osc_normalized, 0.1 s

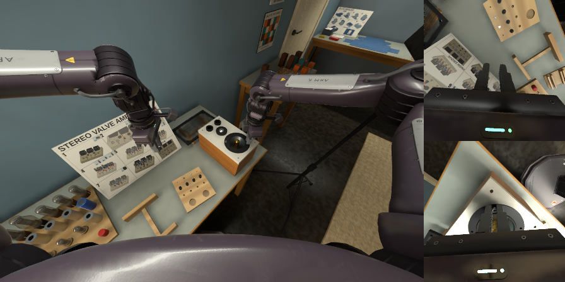R 541 -172 986, -1 0 -100, -100 0 1, 8. L 430 197 1092, 0 0 -100, -100 0 0, 18. Base. Head 0 52. Camera 133 1 1507, 61 0 -79, 0 -100 0

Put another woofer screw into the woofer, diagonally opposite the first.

[0.000, 0.000, 0.000, 0.000, 0.000, 0.000, 0.58, 0.000, 0.000, 0.000, 0.000, 0.000, 0.000, 0.67, 0.000, 0.000, 0.000, 0.000, 0.000]
